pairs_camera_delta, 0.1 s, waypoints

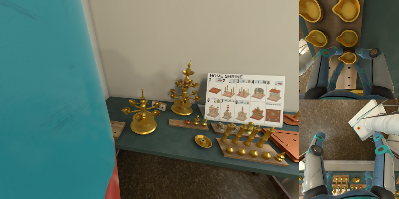R 248 207 -27, 0 88 47, -57 -39 72, 126, tips 0 -73 123, 72 0 123, 0 72 123, -72 0 123. L -306 116 590, 0 88 47, -56 -39 73, 42, tips 0 28 123, 28 0 123, 0 -28 123, -28 0 123. Base. Head 60 28. Camera 421, 0 -88 -47

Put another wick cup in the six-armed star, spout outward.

R: position x=+0 y=+0 z=+0 rotation rx=+0.0 ry=+0.0 rz=+0.1 | L: position x=-1 y=+5 z=+3 rotation rx=+0.1 ry=+0.8 rz=+0.3 grip=-1 thumb thumb_x=+0 thumb_y=-2 thumb_z=+0 index index_x=-2 index_y=+0 index_z=+0 middle middle_x=+0 middle_y=+2 middle_z=+0 ring ring_x=+2 ring_y=+0 ring_z=+0 | base forward=+1 left=+0 turn_left=+0.0 | head pan=-0.4 tilt=+0.2
